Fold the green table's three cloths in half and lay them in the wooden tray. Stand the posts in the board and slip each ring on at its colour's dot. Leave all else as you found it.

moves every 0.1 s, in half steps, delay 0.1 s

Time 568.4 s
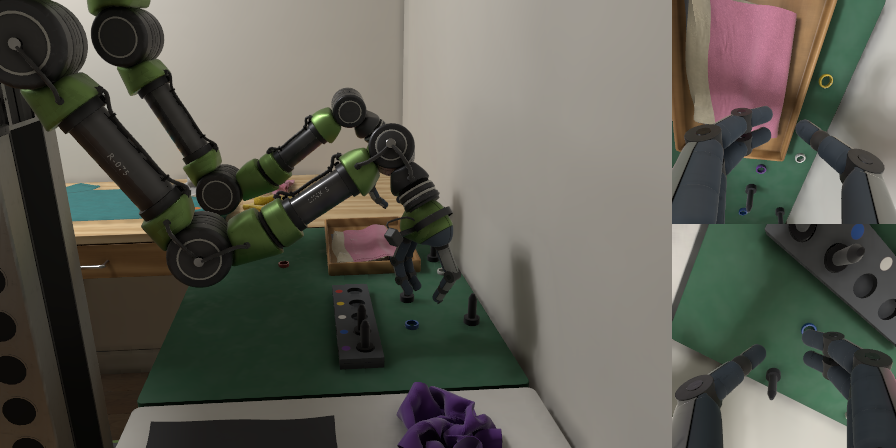C519 R535605466502600503432499573035t500474645i512526646m488526646e442584465 L529596567512599501597488520023t500520645i512481646m488480646e431588566

R558500536499532494500
R558498538499532494500
R558498536499532494500
R553498532499530494500
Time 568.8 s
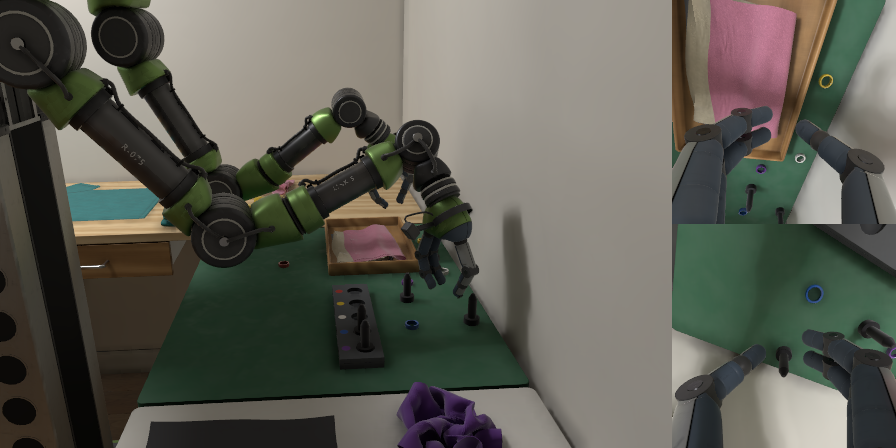C519 R545605471505600502447501585035t500474645i512526646m488526646e451578469 L529596567512599501597488520023t500520645i512481646m488480646e431588566

R547500529499526494500
R536500521499520496500
R524498514499514496500
R513498508500508498500
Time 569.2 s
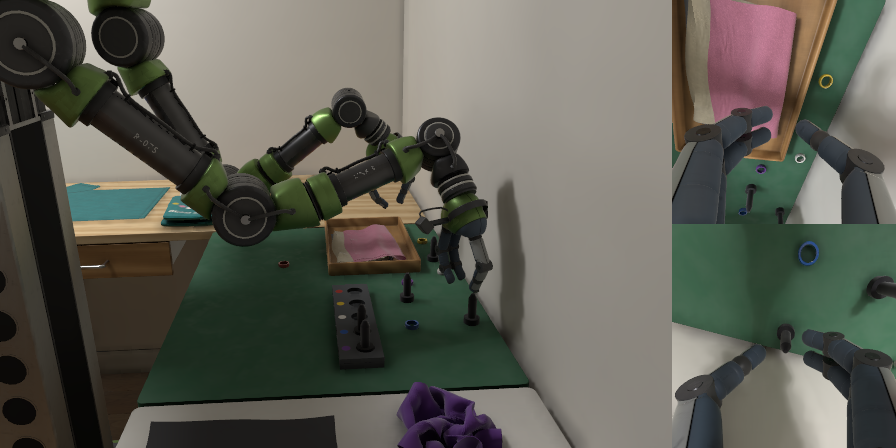C519 R553605476507600500459503591035t500474645i512526646m488526646e459570473 L529596567512599501597488520023t500520645i512481646m488480646e431588566

hold
hold
R498498500
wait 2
R498502500
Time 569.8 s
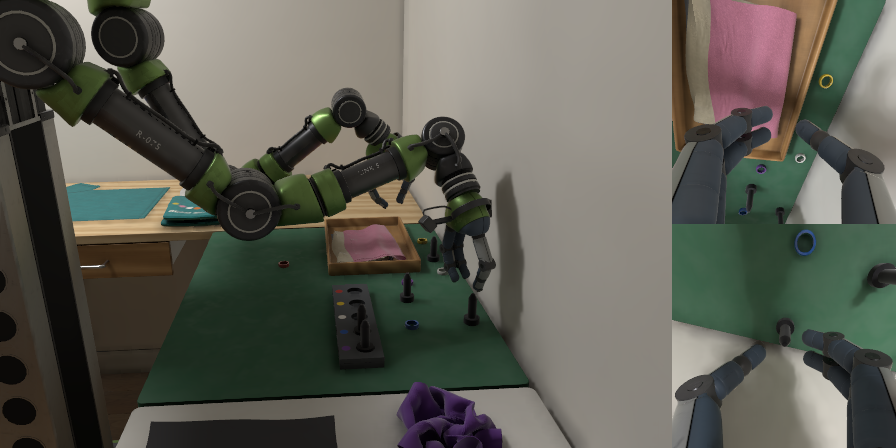C519 R554605477508600500462503592035t500474645i512526646m488526646e460568474 L529596567512599500597488520023t500520645i512481646m488480646e431588566

R500504500500500498500
R504510499501500496500
R506516499
R508524497501500494500
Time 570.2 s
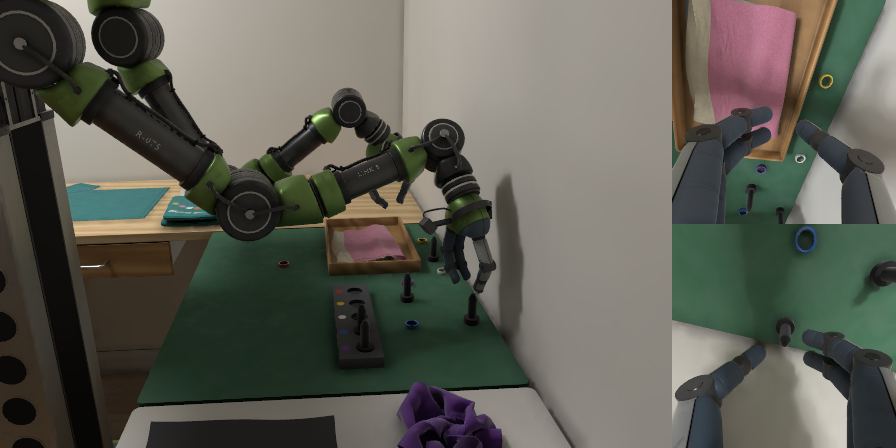C519 R555607477509600500462503592035t500474645i512526646m488526646e460569474 L529596567512599500597488520023t500520645i512481646m488480646e431588566

R508528499
R506530499499500494500
R504532499
R502532500
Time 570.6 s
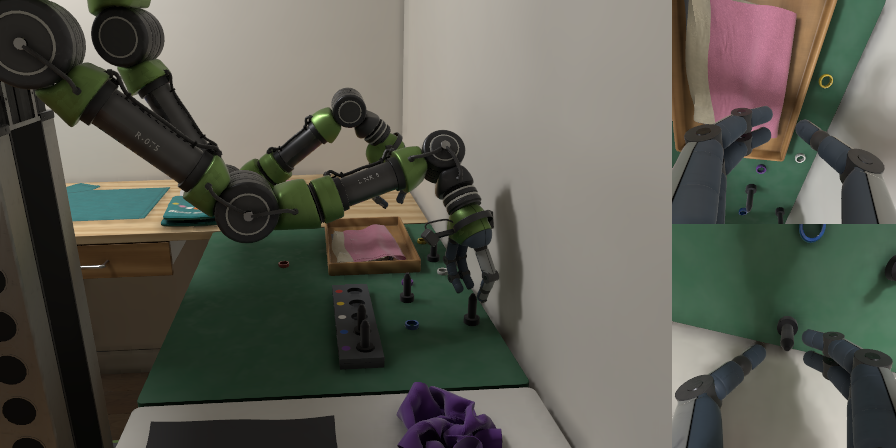C519 R556611477512599500462504592035t500474645i512526646m488526646e460569473 L529596567512599501597488520023t500520645i512481646m488480646e431588566

R500532500
R498530498
R498528498
R498522498
